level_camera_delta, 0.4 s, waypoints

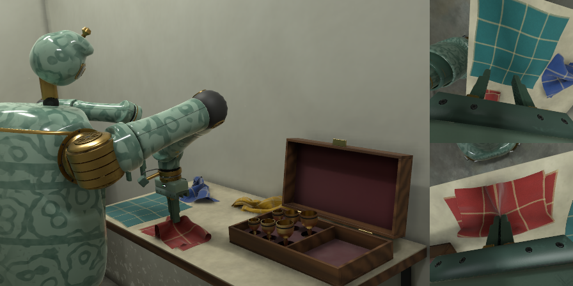R -162 535 1475, 1 100 0, -62 0 78, 2. L -301 454 1690, 0 100 1, 79 -1 61, 43. Base. Camera 586, -2 21 98, 100 8 0

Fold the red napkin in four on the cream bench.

R500496499500500500501 L500500500 B500500500
